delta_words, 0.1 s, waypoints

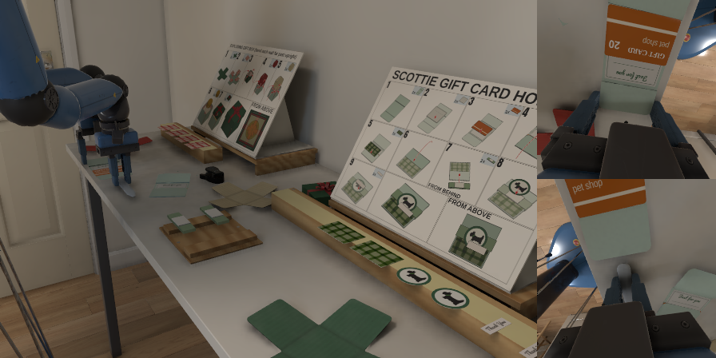R -374 434 1171, 0 100 -1, 86 0 50, 19. L -486 437 1366, 0 100 0, -86 0 -51, 85. Base. Camera 452, 0 35 94, 100 1 0

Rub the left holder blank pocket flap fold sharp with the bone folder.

R left 3 down 4 away 6 tipnear 1 tipright 1 close 10 L right 0 tipaway 0 close 3 B500500500
